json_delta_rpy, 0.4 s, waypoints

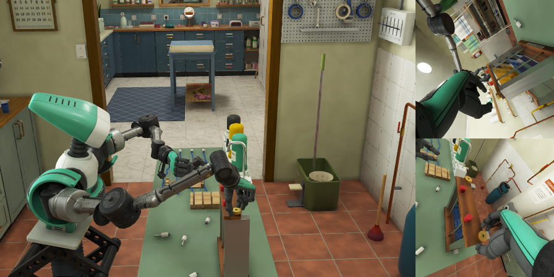R 654 -276 277, 0 0 -100, 57 82 0, 39, tips 15 20 124, 24 74 125, 7 74 125, -10 40 66, -22 39 60. L 519 -12 272, 98 -17 -9, 17 98 -1, 15, tips 14 -26 124, 15 -69 125, 6 -43 74, -10 -40 66, -21 -39 60. Base. Camera 629 -1471 984, -5 93 -37, 100 5 -1

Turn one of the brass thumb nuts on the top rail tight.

{"right": {"position": {"x": -0.1, "y": 2.0, "z": 2.0}, "grip": 0.28, "thumb": {"thumb_x": 0.1, "thumb_y": 6.2, "thumb_z": 0.0}, "index": {"index_x": 0.0, "index_y": -8.2, "index_z": 0.0}, "middle": {"middle_x": 0.0, "middle_y": -6.5, "middle_z": 0.0}, "ring": {"ring_x": 0.0, "ring_y": 0.0, "ring_z": 0.1}, "little": {"little_x": 0.2, "little_y": 0.0, "little_z": 0.1}}, "left": {"position": {"x": 0.4, "y": -1.1, "z": -0.3}, "rotation": {"roll": 0.1, "pitch": 0.2, "yaw": 0.2}, "grip": 0.15, "thumb": {"thumb_x": 0.2, "thumb_y": -0.6, "thumb_z": 0.0}, "index": {"index_x": -0.1, "index_y": 0.3, "index_z": -0.1}, "middle": {"middle_x": -0.1, "middle_y": -0.2, "middle_z": 0.3}, "ring": {"ring_x": -0.1, "ring_y": -0.9, "ring_z": -0.5}, "little": {"little_x": 0.2, "little_y": 0.1, "little_z": -0.3}}, "base": {"forward": -0.1, "left": 0.4, "turn_left": 0.0}}
